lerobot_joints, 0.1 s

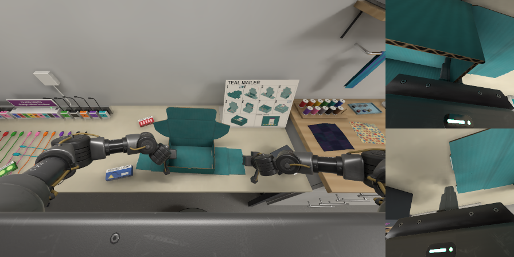R joints 46 51 -100 107 -14 -55 110, 445 -306 32, 50 -2 -87, 5 100 0, 0. L joints 48 25 -92 94 -46 -58 131, 479 135 24, 43 -2 -90, 5 100 0, 2. Torso joints 940. Base. Head 0 55. Camera 121 0 785, 57 0 -82, 0 -100 0
{"right_j1.pos": 45.7, "right_j2.pos": 50.6, "right_j3.pos": -100.1, "right_j4.pos": 106.6, "right_j5.pos": -14.1, "right_j6.pos": -55.1, "right_j7.pos": 110.1, "right_grip.pos": 0, "left_j1.pos": 48.2, "left_j2.pos": 25.2, "left_j3.pos": -91.8, "left_j4.pos": 93.8, "left_j5.pos": -45.7, "left_j6.pos": -58.2, "left_j7.pos": 131.0, "left_grip.pos": 2, "t1.pos": 940.4, "forward.pos": 0.0, "left.pos": 0.0, "turn_left.pos": 0.0, "pan.pos": 0.0, "tilt.pos": 55.0}

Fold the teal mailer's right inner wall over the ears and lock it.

{"right_j1.pos": 44.3, "right_j2.pos": 48.7, "right_j3.pos": -100.7, "right_j4.pos": 104.2, "right_j5.pos": -11.2, "right_j6.pos": -55.0, "right_j7.pos": 108.4, "right_grip.pos": 0, "left_j1.pos": 48.2, "left_j2.pos": 25.1, "left_j3.pos": -91.8, "left_j4.pos": 93.3, "left_j5.pos": -45.8, "left_j6.pos": -57.8, "left_j7.pos": 130.9, "left_grip.pos": 0, "t1.pos": 940.2, "forward.pos": 0.0, "left.pos": 0.0, "turn_left.pos": 0.0, "pan.pos": 0.1, "tilt.pos": 55.0}
